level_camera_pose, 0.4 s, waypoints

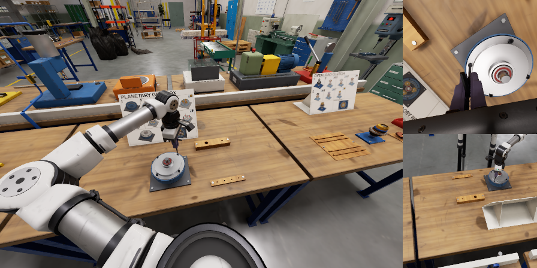R -119 460 423, 0 100 0, -15 0 -99, 5. Base. Camera 607, 0 68 73, 100 0 0
R470615356500600500485500401005 B500500500

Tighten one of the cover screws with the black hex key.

R470615356501600500574499433000
